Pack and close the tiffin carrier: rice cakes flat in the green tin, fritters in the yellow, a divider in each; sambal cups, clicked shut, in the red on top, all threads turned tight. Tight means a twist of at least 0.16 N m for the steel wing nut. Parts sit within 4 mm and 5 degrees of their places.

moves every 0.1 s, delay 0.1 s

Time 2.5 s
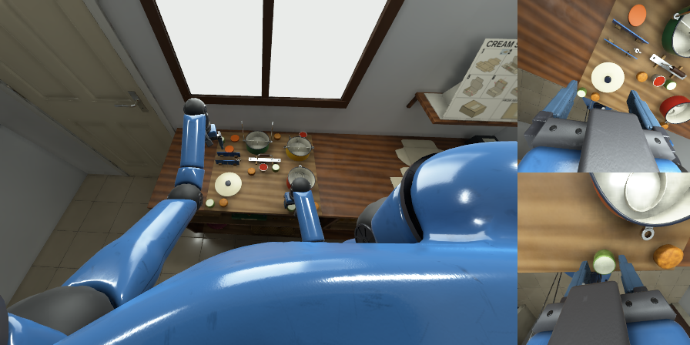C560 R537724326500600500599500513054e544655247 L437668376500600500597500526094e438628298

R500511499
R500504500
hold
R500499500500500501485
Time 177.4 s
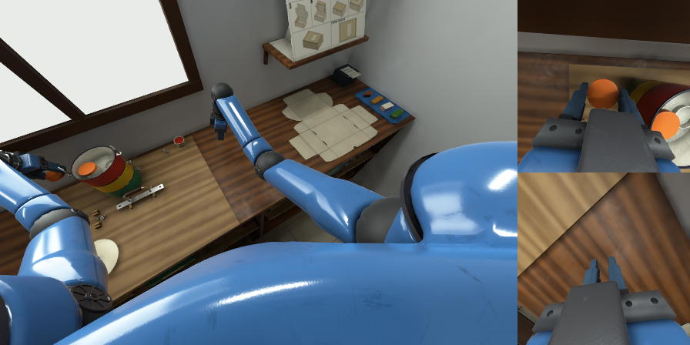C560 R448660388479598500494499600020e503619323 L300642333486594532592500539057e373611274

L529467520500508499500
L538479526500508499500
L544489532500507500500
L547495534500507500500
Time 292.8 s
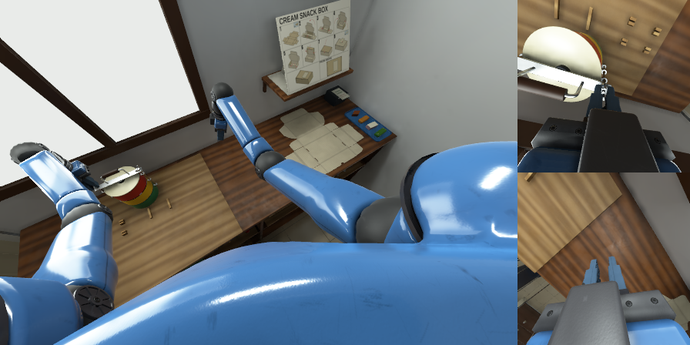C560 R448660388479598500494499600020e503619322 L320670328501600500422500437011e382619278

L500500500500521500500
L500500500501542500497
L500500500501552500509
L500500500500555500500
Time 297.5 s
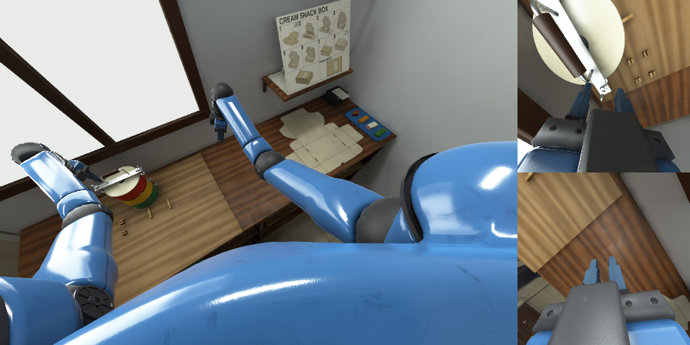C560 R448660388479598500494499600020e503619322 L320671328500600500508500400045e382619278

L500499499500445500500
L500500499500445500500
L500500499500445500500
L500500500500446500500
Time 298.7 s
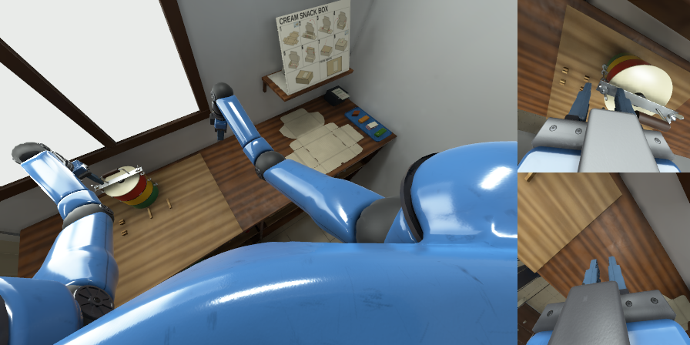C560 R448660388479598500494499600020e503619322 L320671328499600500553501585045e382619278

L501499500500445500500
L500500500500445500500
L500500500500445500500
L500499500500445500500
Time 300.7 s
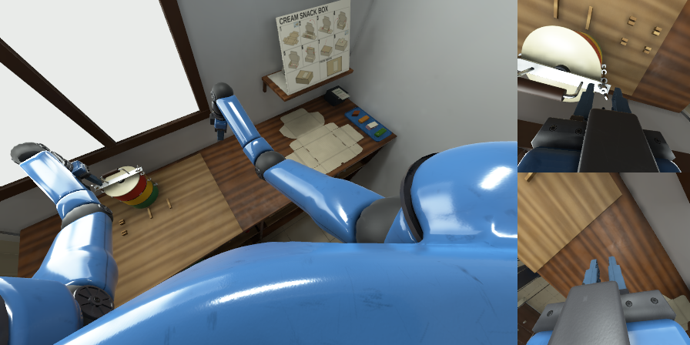C560 R448660388479598500494499600020e503619322 L320670328500600500422500437028e382619278

hold
L500500500500503500500
L501500500500521500500
L501500500500542500500
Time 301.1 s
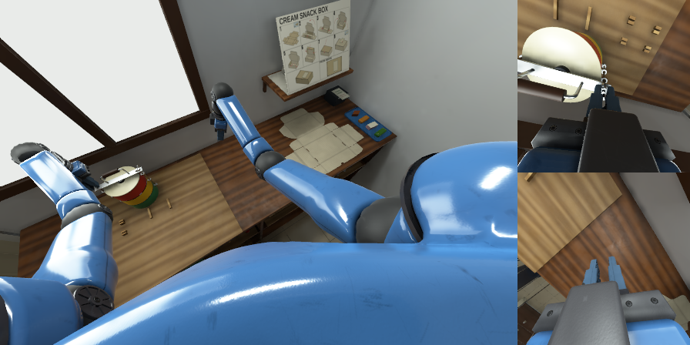C560 R448660388479598500494499600020e503619322 L320670328500600500414500448011e382619279

L500500500500552500500
L500500499500555500500
L500500499500555500500
L500500499500555500500
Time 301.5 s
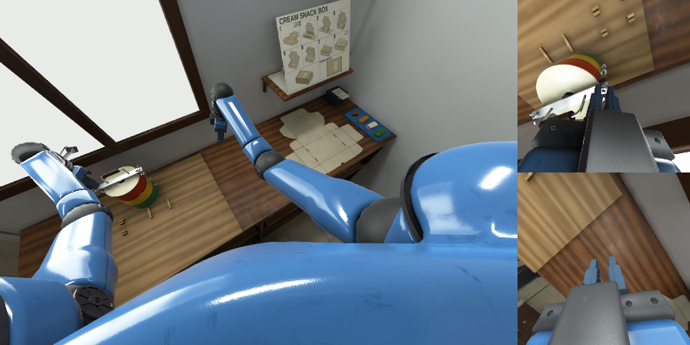C560 R448660388479598500494499600020e503619322 L320671328500600500404500526011e382619279

L500500500500555500500
L500500500500555500500
L500500500500555499500
L500500499500555499500
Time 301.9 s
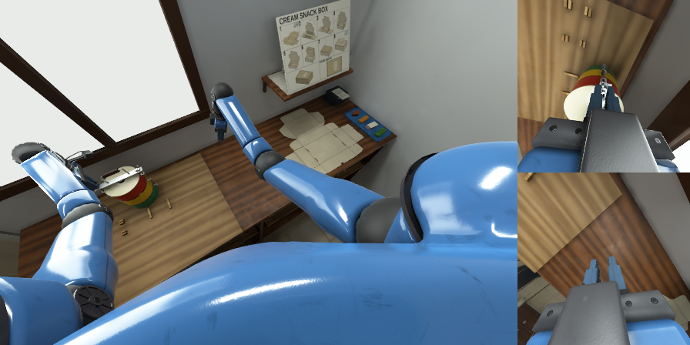C560 R448660388479598500494499600020e503619323 L320671328500600500455500589011e382619279

L500499499500555500500
L500499500500555500500
L500500500500555500500
L500500500500555500500
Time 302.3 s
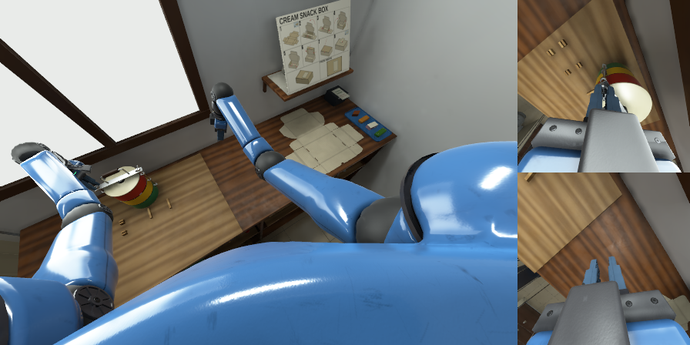C560 R448660388479598500494499600020e503619322 L320671328500600500536500593011e382619279

L500500499500555500500
L500500499500555500500
L500500499500555500500
L500500500500555500500
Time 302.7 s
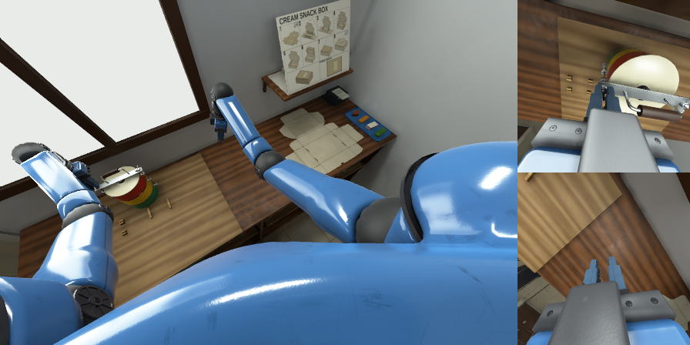C560 R448660388479598500494499600020e503619322 L320671328500600500593500536011e382619278

L500500500500555500500
L500500499500554500500
L500500499500554500500
L500500500500555500500
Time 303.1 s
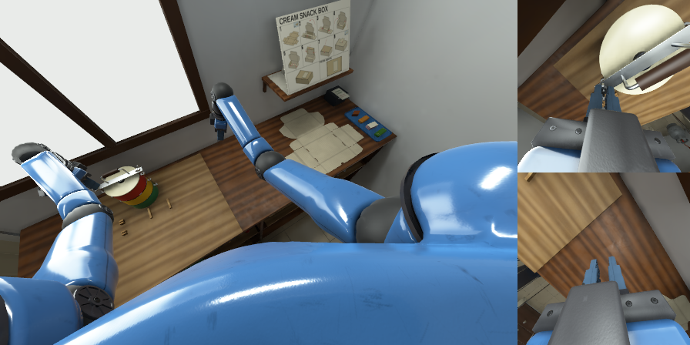C560 R448660388479598500494499600020e503619322 L320671328500600500589500455011e382619278

L500499500500555500500
L500499500500555500500
L500499500500555500500
L501500500500555500500
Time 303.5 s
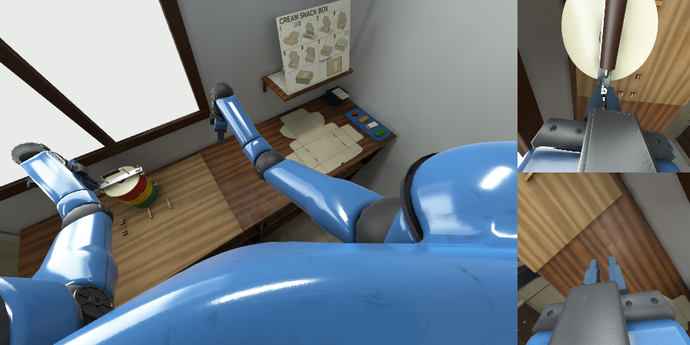C560 R448660388479598500494499600020e503619322 L320671328500600500536500407011e382619278

L501500500501555500500
L501500500501553500500
L500499499500534500500
L500499499500512500500
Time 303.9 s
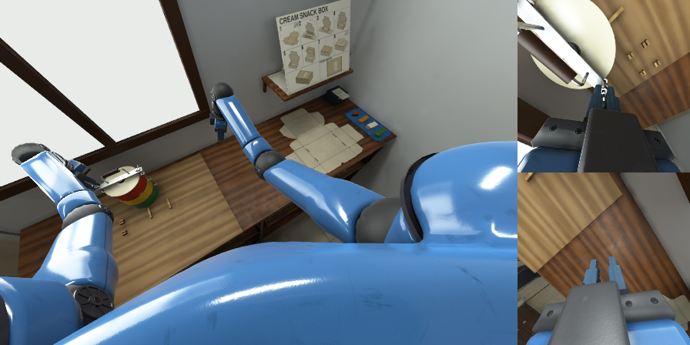C560 R448660388479598500494499600020e503619322 L320671328500600501460501408010e382619278

L500499500500502500500
hold
L500500500500500500535
hold
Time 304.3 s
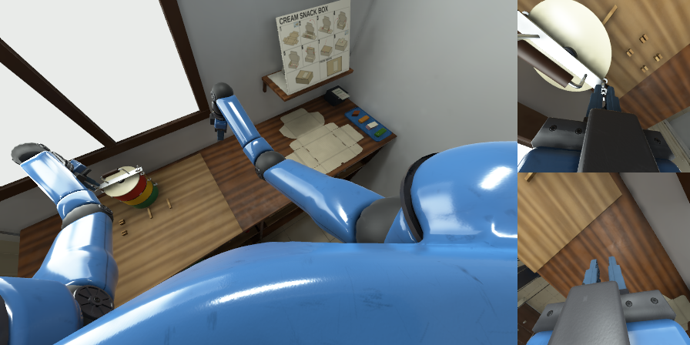C560 R448660388479598500494499600020e503619323 L320671328500600500456500410010e382619279

hold
hold
hold
hold
L501499499500497500500
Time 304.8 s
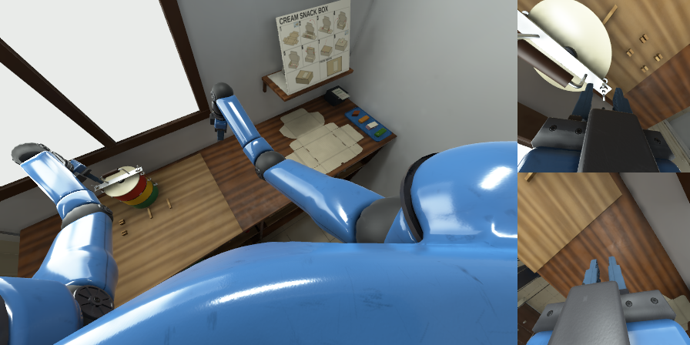C560 R448660388479598500494499600020e503619322 L320671328500600500456500410045e382619278

L501499499500479500500
L500499500500458500500
L500499500500448500500
L500500500500445500500
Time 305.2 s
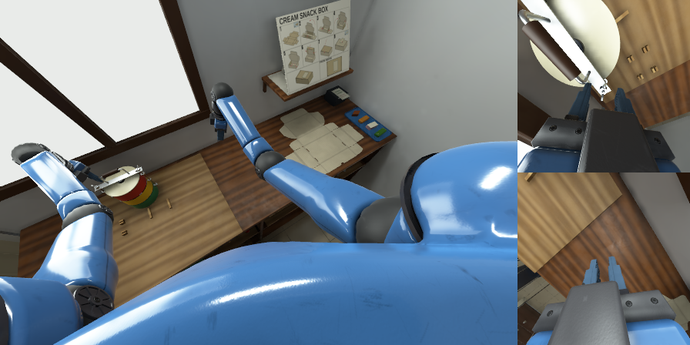C560 R448660388479598500494499600020e503619323 L320671328500600500497500400045e382619278

L500500500500445500500
L500499499500445500500
L501499499500445500500
L501500500499445500500
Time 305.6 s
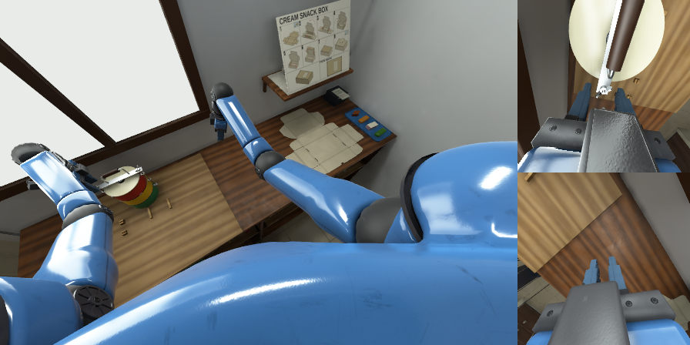C560 R448660388479598500494499600020e503619322 L320671328500600501572501431045e382620278

L500500500499446500500
L500499500500446500500
L500499500500445500500
L500500499500445500500
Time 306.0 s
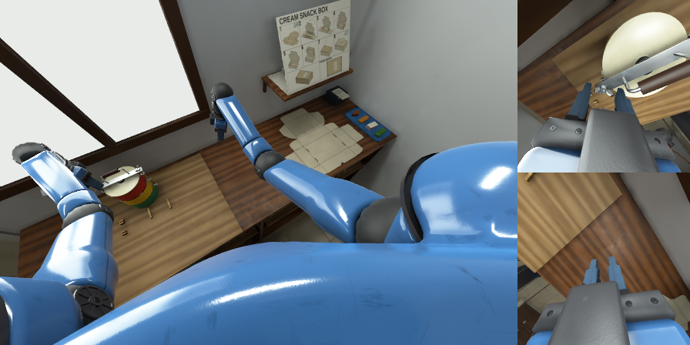C560 R448660388479598500494499600020e503619322 L320671328500600500600500507045e382619279

L500499499500445500500
L500499500500445500500
L500499500500445500500
L501500500500445500500
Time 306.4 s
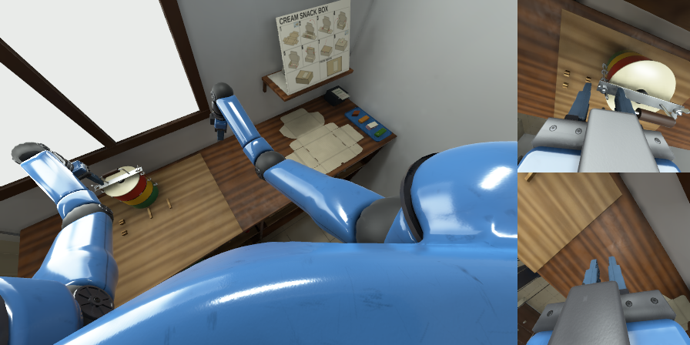C560 R448660388479598500494499600020e503619323 L320671328500600500569500572045e382619279

L501500500500445500500
L500499500500446500500
L500499500500446500500
L500499499500445500500
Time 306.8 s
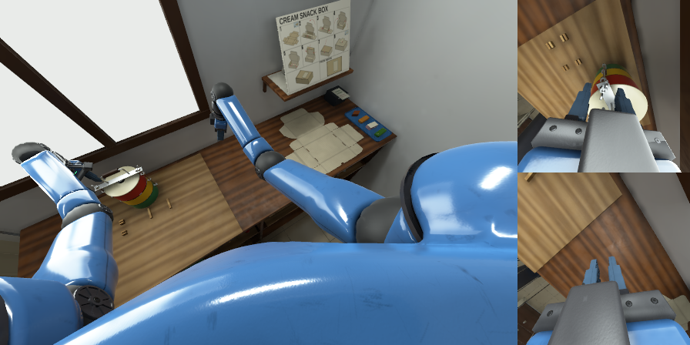C560 R448660388479598500494499600020e503619322 L320671328500600500483500599045e382619279

L500500499500445500500
L500500500500445500500
L500499500500445500500
L500499500500445501500
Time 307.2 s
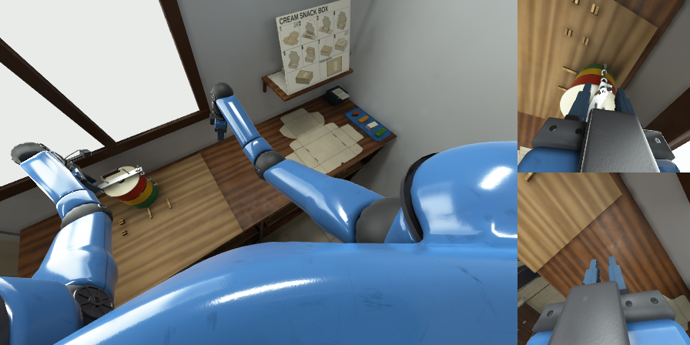C560 R448660388479598500494499600020e503619322 L320671328501600500415501553045e382619279

L501500500500445501500
L501500500500446500500
L500499500500446500500
L500499500500448500500
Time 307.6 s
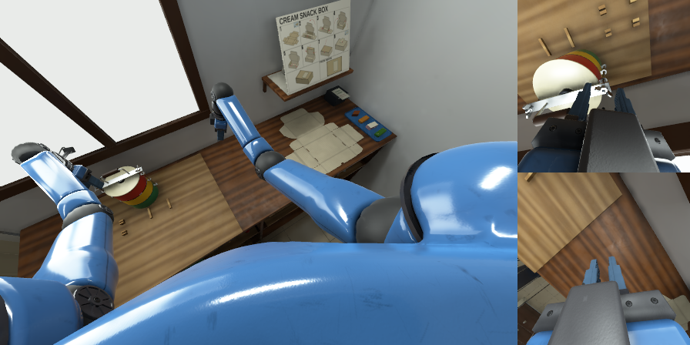C560 R448660388479598500494499600020e503619322 L320671328500600500401500484045e382619278

L500499500500466500500
L500500499500487500500
hold
L500499500500500500465
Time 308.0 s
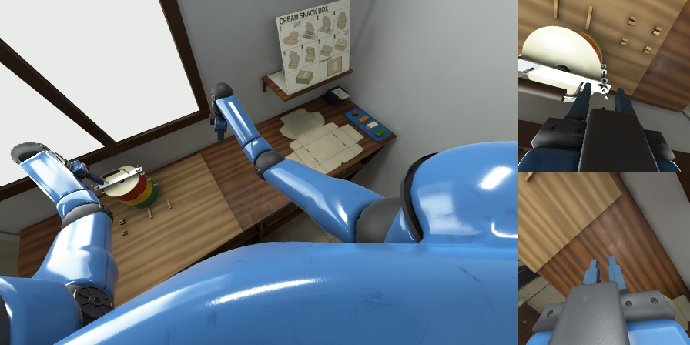C560 R448660388479598500494499600020e503619322 L320671328500600500422500437045e382619278

hold
hold
hold
hold
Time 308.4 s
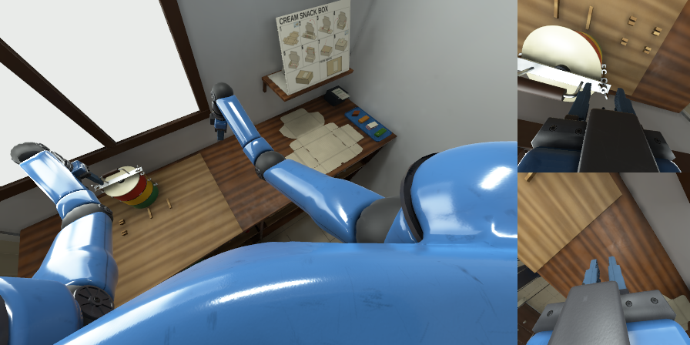C560 R448660388479598500494499600020e503619322 L320670328500600500422500437042e382619278

hold
hold
hold
L501500500500503500500
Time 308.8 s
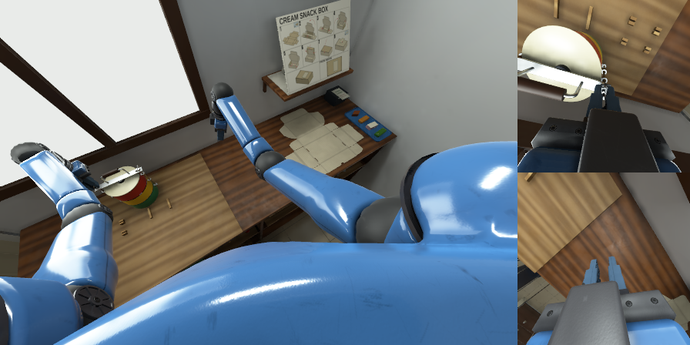C560 R448660388479598500494499600020e503619322 L320670328500600500422500437010e382619278

L501500500500520500500
L501500499500539500500
L500500499500548500497
L500500500500551500509
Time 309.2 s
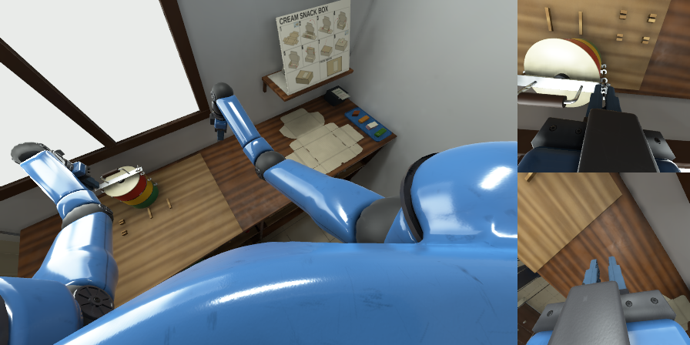C560 R448660388479598500494499600020e503619322 L320670328500600500404500472011e382619278

L500500500500551500500
L500500500500551500500
L500500500500551500500
L500500500500551500500
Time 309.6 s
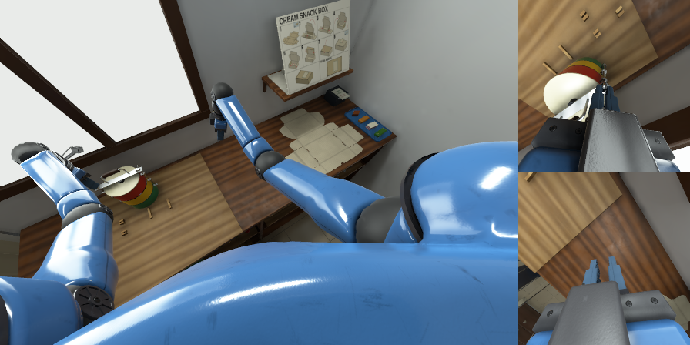C560 R448660388479598500494499600020e503619323 L320671328500600500412500547010e382619279

L501500499500551499500
L500500499500551499500
L500500500500550500500
L500499500500550500500
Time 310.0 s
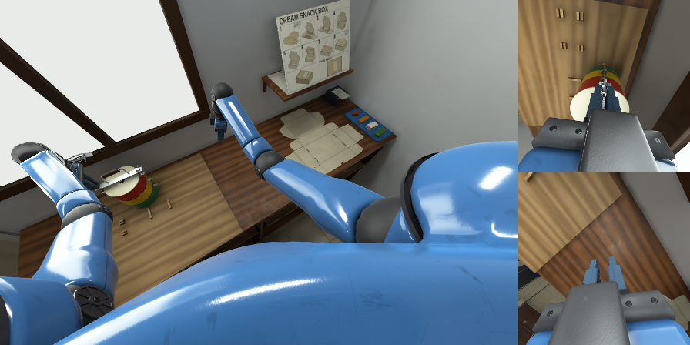C560 R448660388479598500494499600020e503619322 L320671328501600500470500595010e382619278

L501499500500551500500
L500499500500549500500
L500500499500532500500
hold
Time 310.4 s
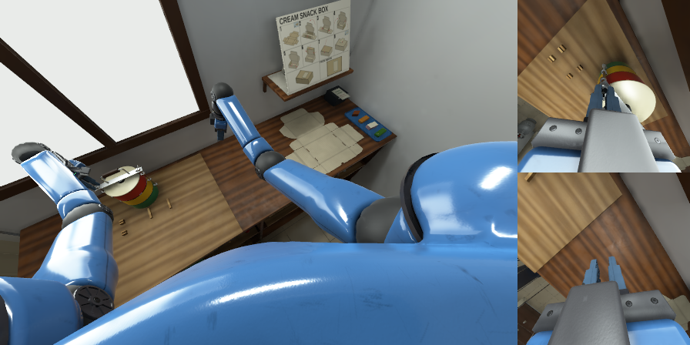C560 R448660388479598500494499600020e503619322 L320671328500600500535500594010e382619279

L500499499500502500500
hold
hold
hold
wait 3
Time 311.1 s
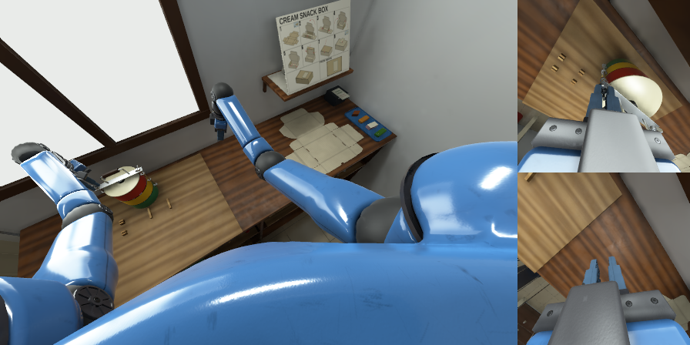C560 R448660388479598500494499600020e503619322 L320671328500600500544500590011e382619278

hold
L500499499500511500500
L500499499500520500500
L500499499500514500500
L500499499500505500500
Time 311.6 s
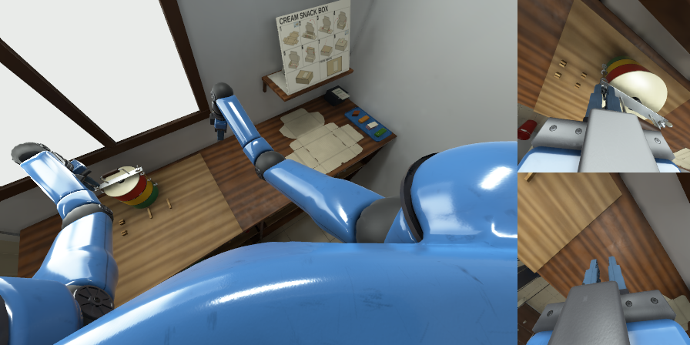C560 R448660388479598500494499600020e503619322 L320671328500600500560500580011e382619278

hold
hold
L500499499500507500500
L500499499500513500500
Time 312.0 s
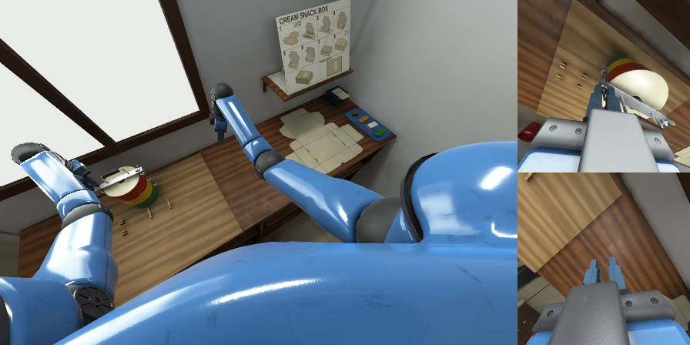C560 R448660388479598500494499600020e503619322 L320671328500600500563500577012e382619278

L500499499500510500500
hold
hold
L500499499500505500500
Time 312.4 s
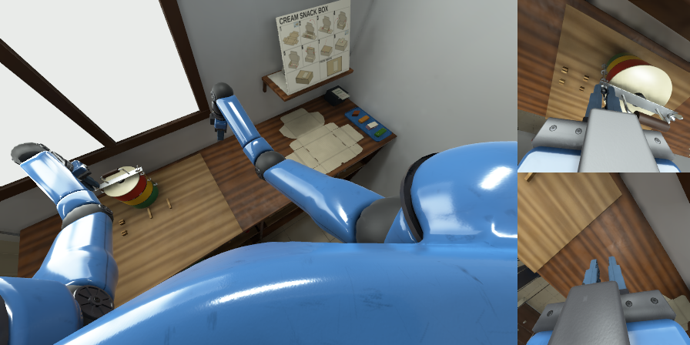C560 R448660388479598500494499600020e503619322 L319671328500600500569500572012e382619278

L500499499500508500500
L500499498499506500500
hold
hold
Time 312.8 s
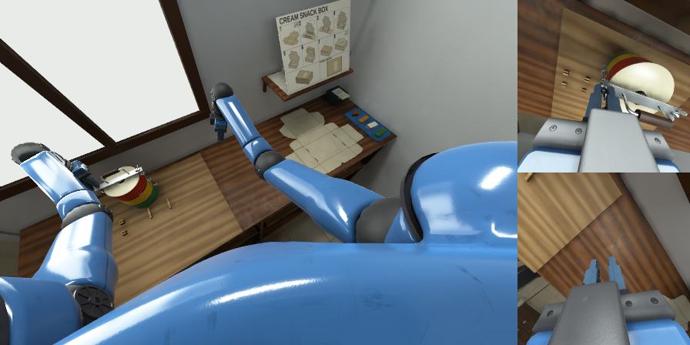C560 R448660388479598500494499600020e503619322 L319671328500600500574500567012e382619278

L501499499500501500514
hold
hold
hold
hold
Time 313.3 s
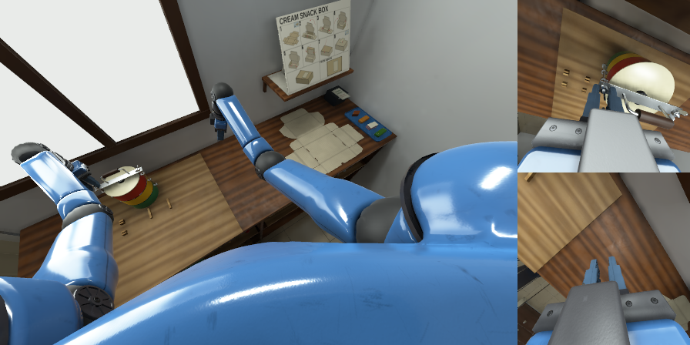C560 R448660388479598500494499600020e503619322 L320671328500600500575500567025e382619278

hold
L500500500
hold
hold
hold
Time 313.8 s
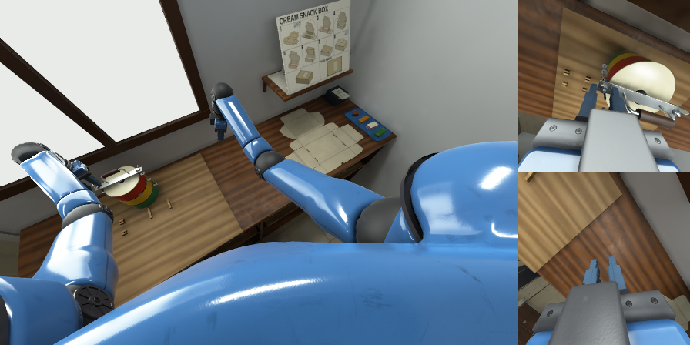C560 R448660388479598500494499600020e503619322 L320671328500600500575500566026e382619278

L500492500
L500484500
L500479500501500502500
L500477500502500503500
